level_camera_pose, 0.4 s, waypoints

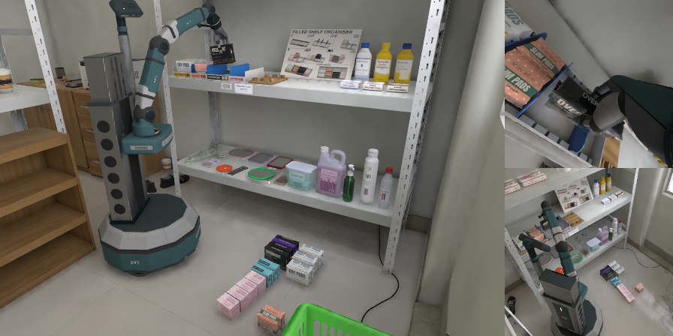R -173 160 2049, 5 98 -18, 55 12 83, 17, tips 15 32 123, 21 63 125, 4 64 125. Base. Camera 1253, 0 40 92, 100 1 0
R457540762505598482555512583017t500500500i500500500m500500500 B500500500

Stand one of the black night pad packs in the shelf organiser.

R455540763505598482555512583002t500505499i501497499m500498499
